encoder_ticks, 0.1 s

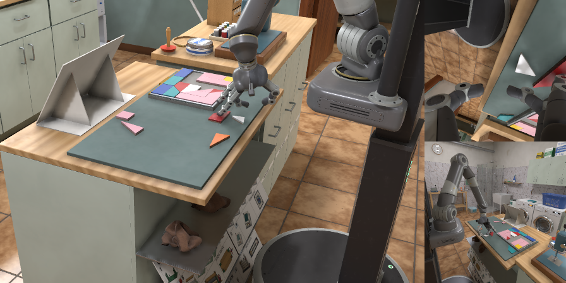R joints -53 27 -30 137 -22 38 1, 363 41 63, -7 -40 -92, 90 36 -22, 43, tips 0 -34 158, 30 122 160, 0 32 160, -30 125 157. Torso joints 780. Base. Camera -215 1496 756, 40 -78 -48, -88 -48 5
1442,2352,1704,3612,1803,2486,2055,43,0,-34,158,30,122,160,0,32,160,-30,125,157,780,0,0,2048

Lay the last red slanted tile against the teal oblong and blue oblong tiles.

1455,2382,1717,3618,1823,2444,2065,43,0,-34,158,30,126,156,0,32,160,-30,124,157,780,0,0,2048
